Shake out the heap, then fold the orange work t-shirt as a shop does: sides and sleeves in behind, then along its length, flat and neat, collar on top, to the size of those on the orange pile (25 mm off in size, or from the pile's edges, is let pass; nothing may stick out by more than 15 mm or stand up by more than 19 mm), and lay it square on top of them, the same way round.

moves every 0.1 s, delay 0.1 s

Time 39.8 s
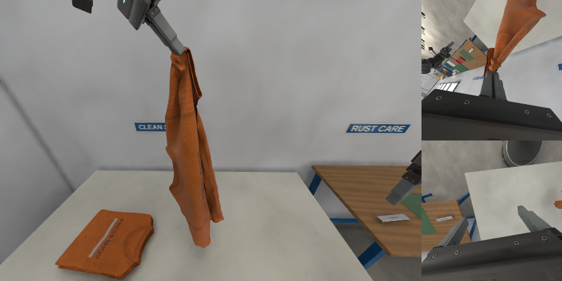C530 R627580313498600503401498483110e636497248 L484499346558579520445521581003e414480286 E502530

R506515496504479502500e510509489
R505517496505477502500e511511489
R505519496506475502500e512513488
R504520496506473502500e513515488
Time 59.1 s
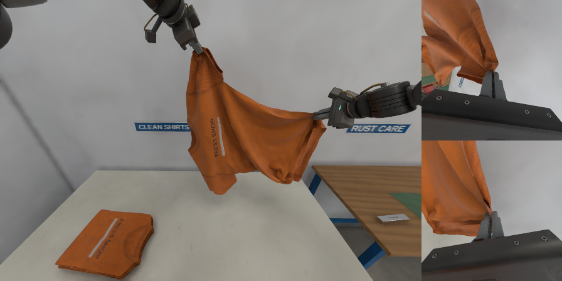C530 R605550393484551584521418554004e640545288 L492496399537553576476427564003e435485296 E502530

R518468519502501489500 L504499513508500506500
R515470517502501490500 L503499512507500505500
R513473515502501491500e487473505 L503498511506500504500
R509479511502501493500e490477503 L502498507505500504500
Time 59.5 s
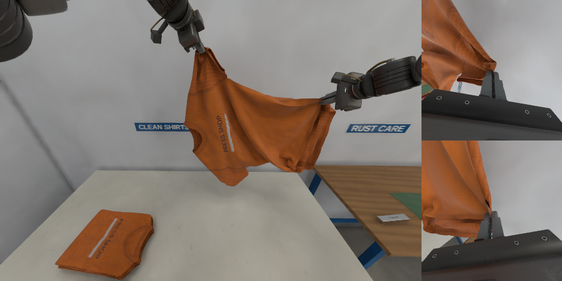C530 R612538400492551586510415552004e634535293 L493496404533548581481419556003e439486297 E502530

R507485507502500495500e493485503 L502499504504501503500
R504492503501500497500
L500499500
L499499500
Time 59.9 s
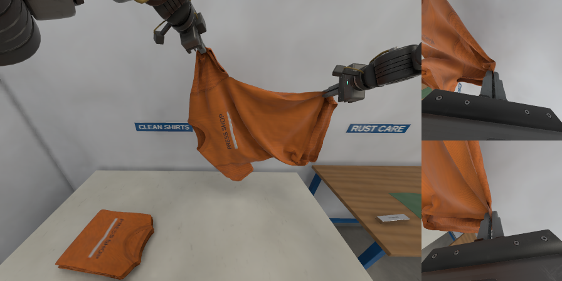C530 R614534403494550586506414551004e632531293 L494496405533547582484417553003e439487298 E502530

R499500500
hold
hold
hold
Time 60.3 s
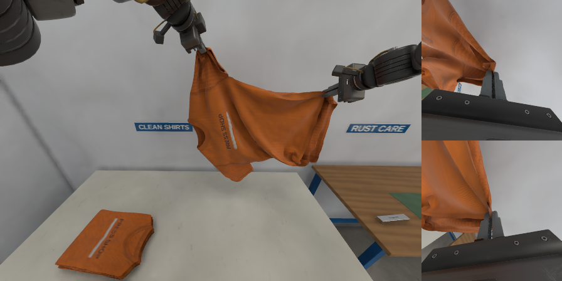C530 R614534403494550586506414551004e632531293 L494496405533547582484417554003e439487298 E502530

R499499499
hold
L499499499
hold
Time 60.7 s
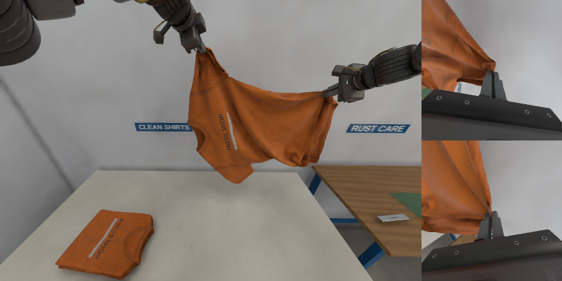C530 R613534403494550586506414551004e632531293 L494496405533547582484417554003e439487298 E502530

hold
hold
hold
hold
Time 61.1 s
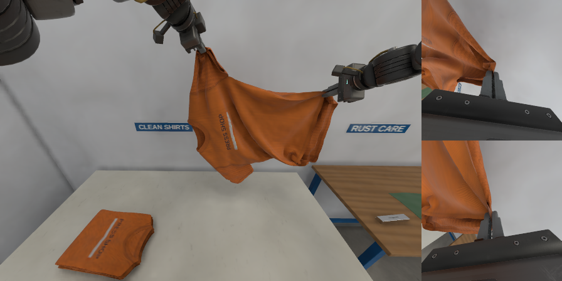C530 R613534403494550586506414551004e632531293 L494496405533547582484417554003e439487298 E502530

hold
hold
hold
hold
hold
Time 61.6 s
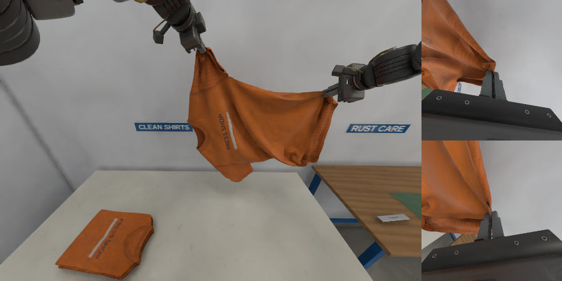C530 R613534403494550586506414551004e632531293 L494496405533547582484417554003e439487298 E502530

hold
hold
hold
hold
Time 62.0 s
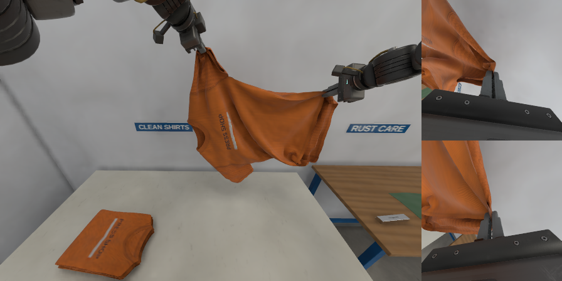C530 R613534403494550586506414551004e632531293 L494496405533547582484417554003e439487298 E502530

hold
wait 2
R499463479e498475490 L499462479
R498430461e495449477 L499429460
R498436461e494454478 L499436460
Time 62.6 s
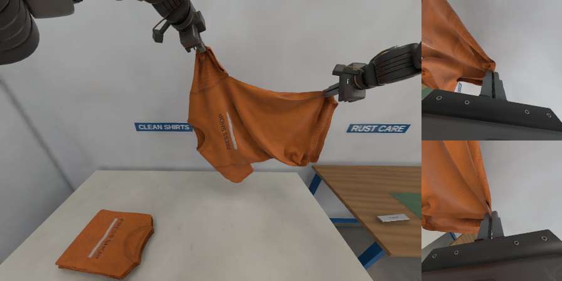C530 R613525397494550586506414550004e631521287 L494487400533547582484417554003e443482290 E502530

R499474477 L500475476
R501534508 L500534509e479509515
R501583536 L501583537e457522534
R502609549 L500608550e454533542
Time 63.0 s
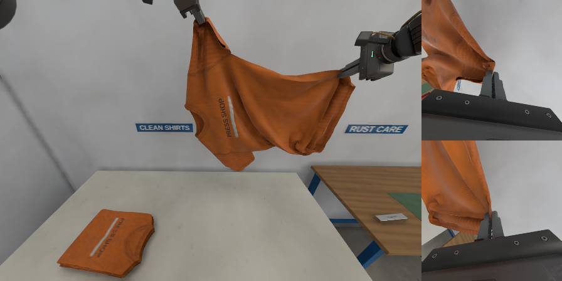C529 R613522395495549587506413550004e634525292 L494484397532546583484417553003e438485299 E502530

R500580536 L500579537e472526529
R500531510 L500529510e490510512
R500466480 L499465478e508489490
R499421458 L498420456e526474474
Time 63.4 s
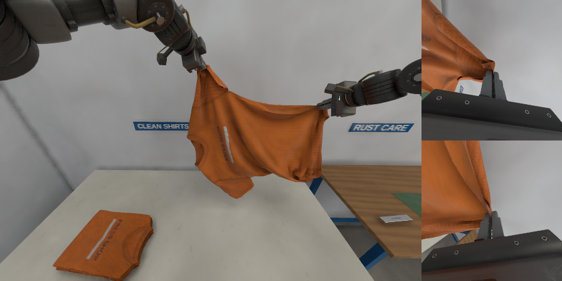C531 R613549401495552585506415552004e637534283 L494511404533548582484418555003e431489295 E502530

R498396450 L498397448e548472467
R497415459 L499416457e552483474
R497457482 L500457480e535496489
R500515514 L500515515e498505510
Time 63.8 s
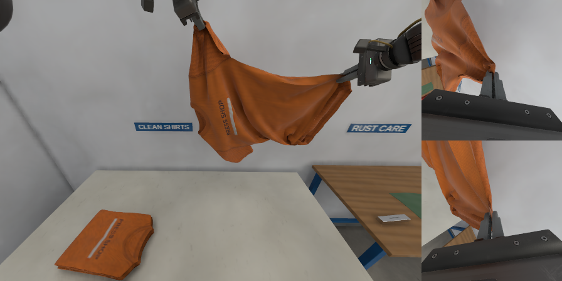C529 R613512391494549587506413549004e631517289 L494474393533546582484417553003e447481292 E502530

R501567541 L500569545e465517531
R502595549 L500596552
R500594538 L499592538
R499554513 L500552511
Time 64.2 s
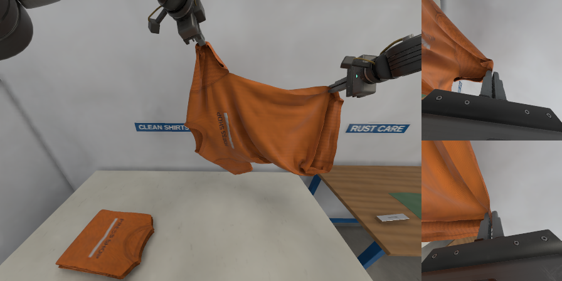C530 R613539399495551586506415552004e636533287 L494501402532547582484417554003e431490300 E502530

R500511493 L500510491
R500467485 L500467483
R500447488 L499447487
R498458496 L500457495
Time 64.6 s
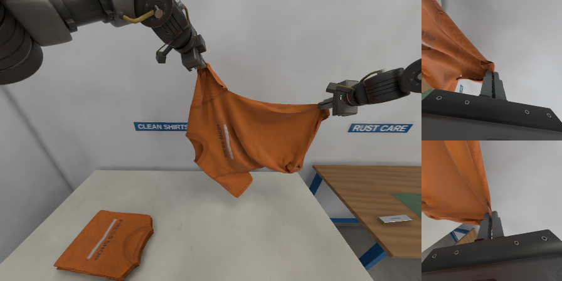C530 R614541402494550586506414550004e634531291 L494503405533547582484417554003e435490302 E502530

R499487505
hold
L500504509
hold
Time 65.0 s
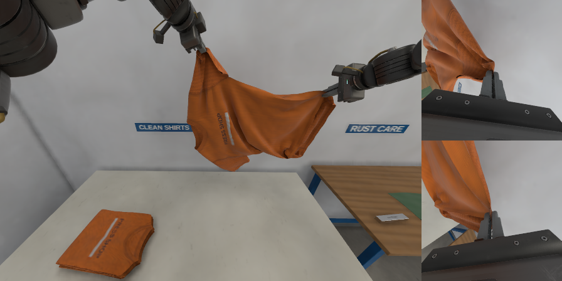C530 R613534403494551586506414551004e632528291 L494496405533547582484417554003e439490301 E502530

hold
hold
L499498496
hold
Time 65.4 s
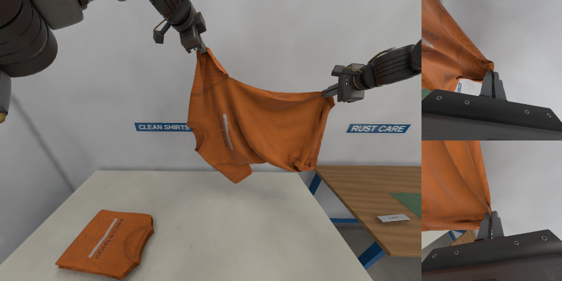C530 R613533403494550586506414550004e632528293 L494495405533546582484417553003e439490302 E502530

hold
hold
hold
hold
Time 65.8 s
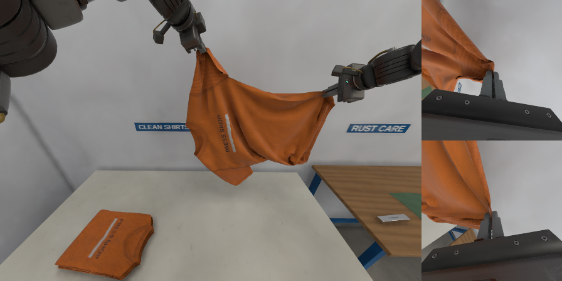C530 R613534403494550586506414551004e632528291 L494496405533547582484417554003e438490300 E502530

hold
hold
hold
hold
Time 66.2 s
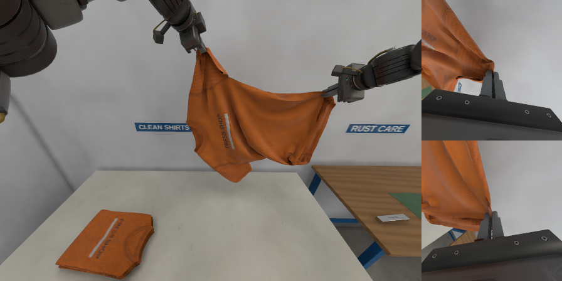C530 R613534403494550586506414550004e632528292 L494496405533547582484417553003e439490302 E502530

hold
hold
hold
hold
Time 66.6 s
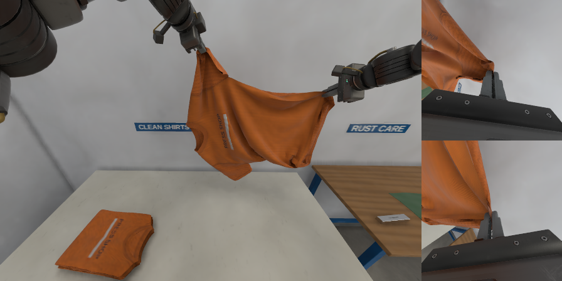C530 R613534403494550586506414551004e632528291 L494496405533547582484417554003e438490301 E502530

hold
hold
hold
hold
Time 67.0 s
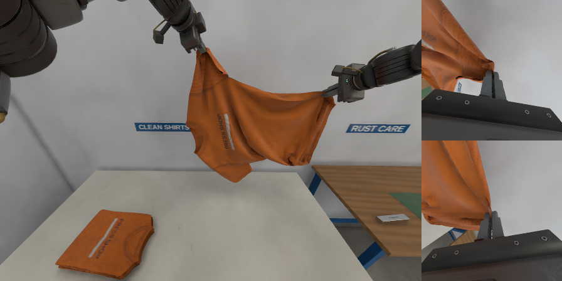C530 R613534403494550586506414551004e632528292 L494496405533547582484417554003e438490301 E502530

hold
hold
hold
hold
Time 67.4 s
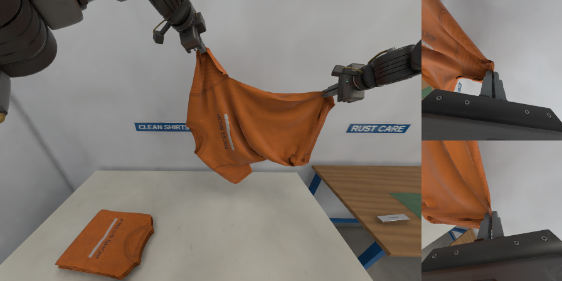C530 R613534403494550586506414551004e632528292 L494496405533547582484417554003e438490301 E502530

hold
hold
hold
hold
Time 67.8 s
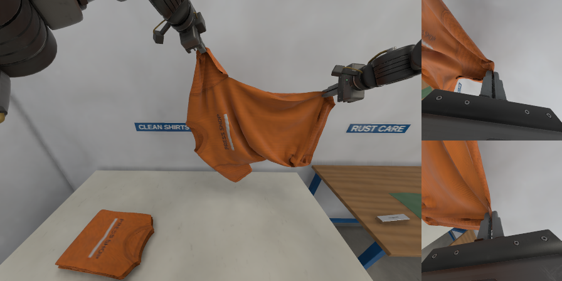C530 R613534403494550586506414551004e632528291 L494496405533547582484417554003e438490301 E502530

R498504496500500502500 L499499498499499499500
R495509492500500503500 L498500496498499498500
R492517488499500505500 L498500493496499497500
R488521484499500508500 L497499490495499495500
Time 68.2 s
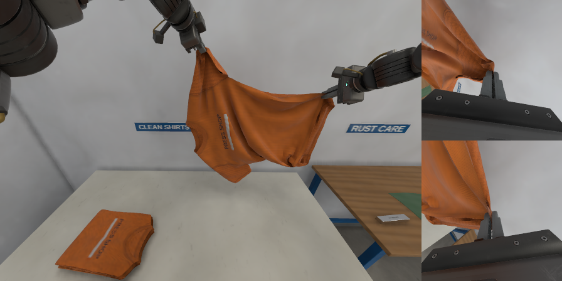C530 R612536401493550586508414551004e635531290 L493496404533548581482419555003e438489301 E502530

R485527481498499510500 L496499488493499494500
R483530478498499511500 L495500487492499493500
R481531478498499512500 L495500487492498492500
R480531479498499512500 L495500488492498492500
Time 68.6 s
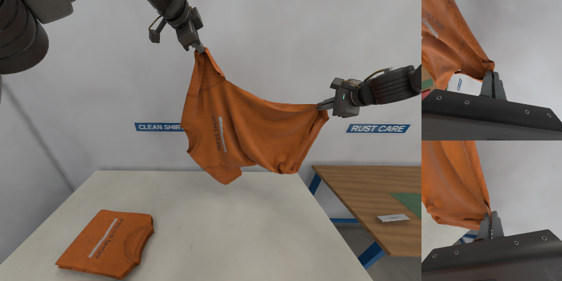C530 R606548393486551585520417553004e642540284 L492496400536553577474426562003e435488300 E502530

R479530480498499512500 L495501487492499493500
R479530481498499511500 L495501487492499493500
R478530481498499512500 L496501487491498492500
R476529481498499512500 L496500487491498492500
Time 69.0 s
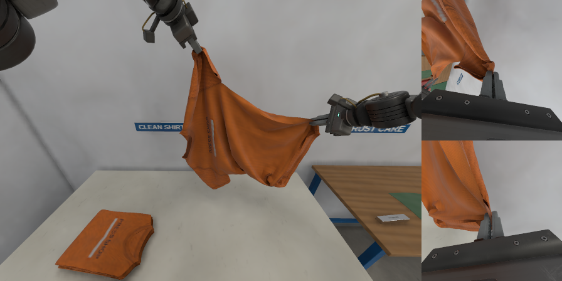C530 R598560385477550584533423555004e647549279 L490496395540557572465437570003e432488299 E502530

R476528482498499512500 L497500488492498492500
R476527484498499512500e506513491 L497500488492499493500
R475527485498499512500 L497500487492499493500e492497496
R475527485498498511500 L497500487493499494500
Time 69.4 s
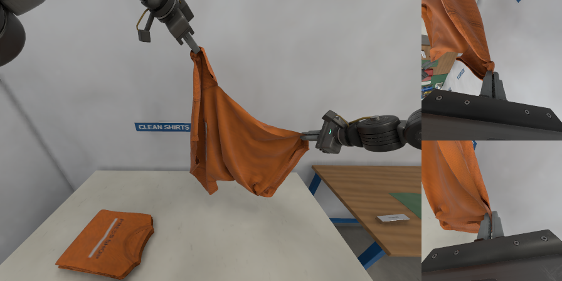C530 R588572378468547582545431557004e649555275 L489497390545561565457450575003e429487299 E502530

R474526485498498511500 L497500487493499495500
R473525486498497511500 L497500487493500496500
R471526486498497511500 L498500487494500496500
R470525487498497512500 L498501486494500496500
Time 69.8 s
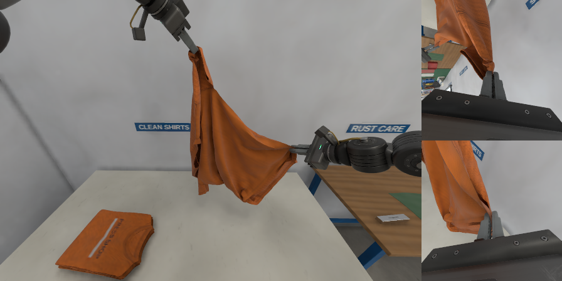C530 R577583372458544579553441561004e650562274 L488497385549564560453461579003e426487298 E502530

R468524487498497511500 L497501487494499497500
R467524487499497511500 L497501487494500497500
R467523487499497511500 L498501487494500497500
R466523488498497512500 L498501487493500496500
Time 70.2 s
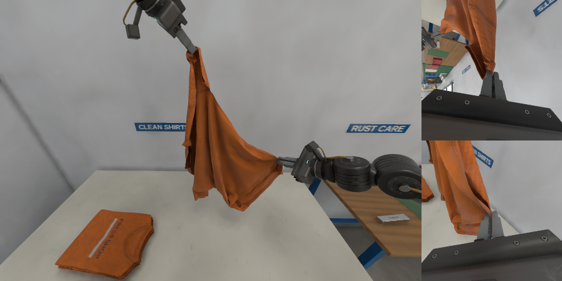C530 R564593367449538577559451564004e649570275 L487497379551566555452470582003e424487297 E502530

R466522490498497511500 L498501487493500496500
R465523490498497511500 L498501488494500496500
R465522491498498511500e489526509 L498501489494499497500
R465521492498498512500e487526510 L498500489494500497500e495498496
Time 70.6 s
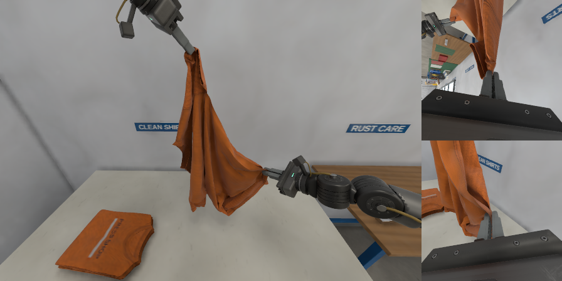C530 R550602363440532573563463568004e645580278 L486498374554568549450480584003e421487296 E502530

R465520493499498511500 L499500489493500496500e495497496
R466520493499498511500 L499500490494499496500e494498496
R466519495499500509500 L498500492495498497500e495498497
R466520496499501508500 L498500492495498497500e495498497
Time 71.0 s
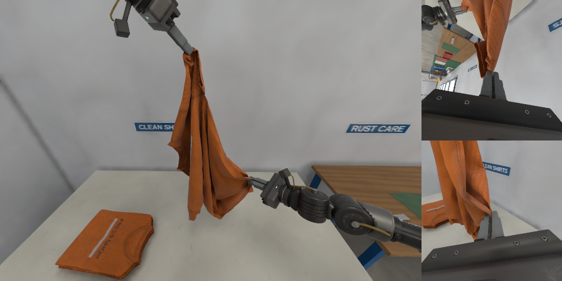C530 R536611360434524571567475570004e638592283 L486498370557570544448490585003e419486295 E502530

R465519497499502507500 L498499492495498497500e497497496
R465519497499502507500 L498499493495498498500e498498496
R465517497499503507500 L498500493495498498500
R465518497499503507500 L499500493495498498500
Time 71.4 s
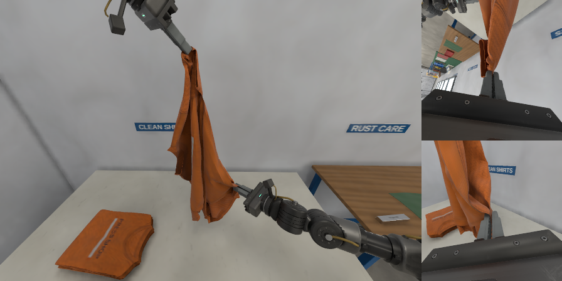C530 R521619359434518572570483569004e627606286 L485498367558571540445497584003e418485294 E502530

R464518497499503507500 L499500494495497498500
R464517499499502507500 L499499495495497498500
R467514500499502506500 L499499495496498498500e497498496
R471512500499502505500 L499499496497498498500e496498495
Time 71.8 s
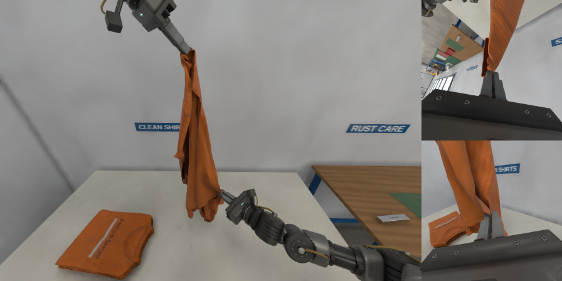C530 R507626359435513574574491567004e612619288 L485498365559572537442505581003e418485293 E502530

R478509499499502504500 L499499497497498498500e497499497
R485506499500501503500 L499499498
R493503500500501502500 L500499499499500499500
L501500499
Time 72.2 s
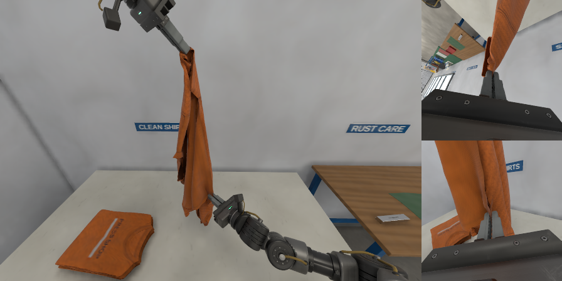C530 R498629359435510576576496565004e605625287 L485498364559572536441508580003e417484292 E502530

hold
R500500499
hold
hold
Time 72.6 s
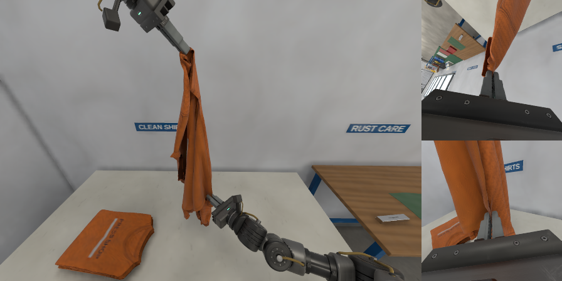C530 R498630359436510576576496565004e604625287 L485498364560572536441509580003e417484292 E502530

hold
hold
hold
hold
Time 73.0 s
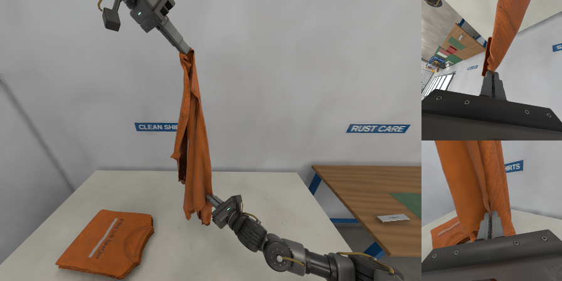C530 R498630359436510576576496565004e604625287 L485498364560572536441509580003e417484292 E502530

hold
hold
hold
hold
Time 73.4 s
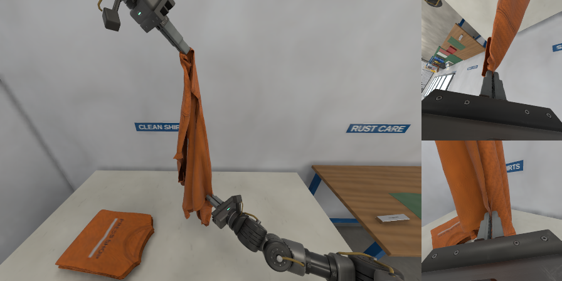C530 R498630359436510576576496565004e604625287 L485498364560572536441509580003e417484292 E502530

hold
hold
hold
hold
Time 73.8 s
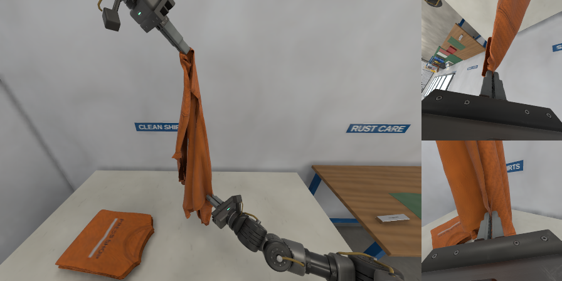C530 R498630359436510576576496565004e604625287 L485498364560572536441509580003e417484292 E502530

hold
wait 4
R500499500500500500513
hold
hold
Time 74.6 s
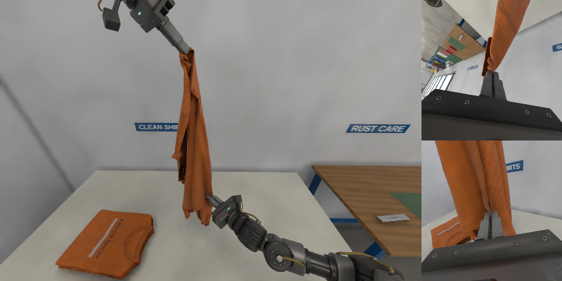C530 R498629359436510576576496565013e604625287 L485498364560572536441509580003e417484292 E502530

hold
hold
R501500498
R502500497
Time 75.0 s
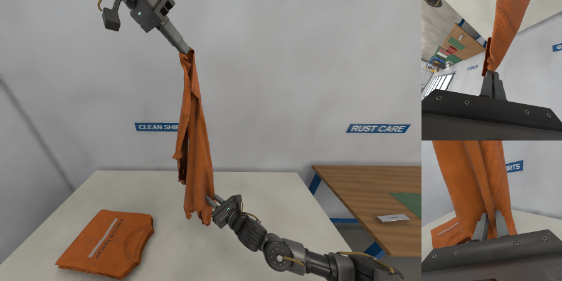C530 R498629358436510576576496565017e604625287 L485498364560572536441509580003e417484292 E502530

R503500496
R503499496
R503499497
hold
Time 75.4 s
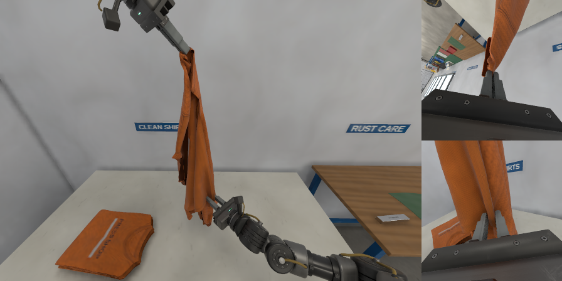C530 R499629357436510576576496565017e606625286 L485498364560572536441509580003e417484292 E502530

R500500500
hold
hold
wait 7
R502500497
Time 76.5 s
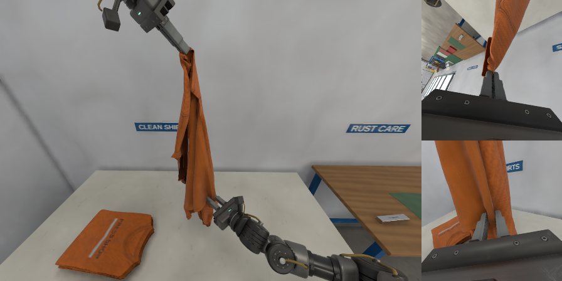C530 R499629357436510576576496565017e606625286 L485498364560572536441509580003e417484292 E502530

R504499494
R506499493
R506498493
hold
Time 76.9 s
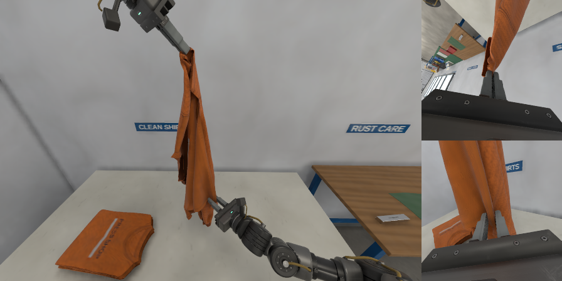C530 R501629355436510576576496565017e608625285 L485498364560572536441509580003e417484292 E502530

hold
hold
hold
hold
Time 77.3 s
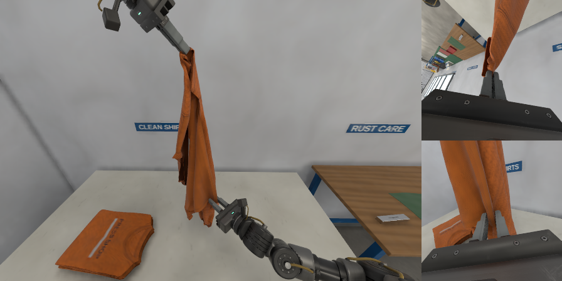C530 R502629354436510576576496565017e608625284 L485498364560572536441509580003e417484292 E502530

hold
hold
hold
hold
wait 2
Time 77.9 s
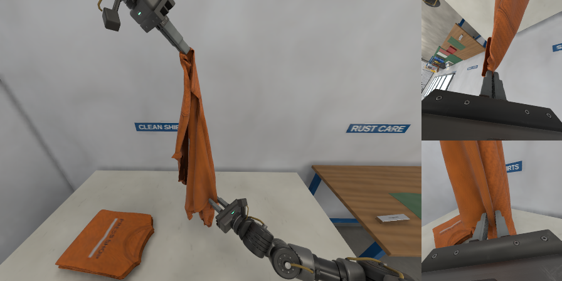C530 R502629354436510576576496565017e608625284 L485498364560572536441509580003e417484292 E502530

hold
R502500497
R504499495
R505499494
R505499495500500500491
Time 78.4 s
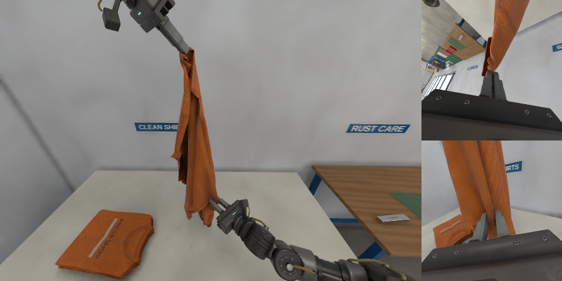C530 R503629353436510576576496565017e609625283 L485498364560572536441509580003e417484292 E502530

R503500496
hold
R500500499500500500503
R500500500500500500495
hold
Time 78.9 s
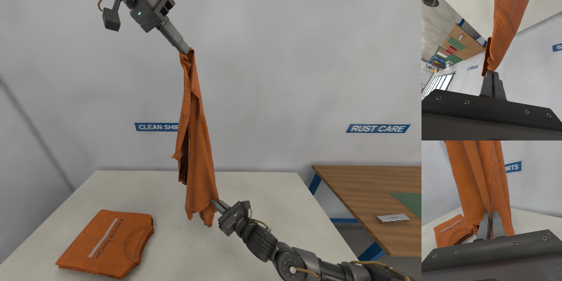C530 R504629352436510576576496565007e610625282 L485498364560572536441509580003e417484292 E502530

hold
hold
hold
hold
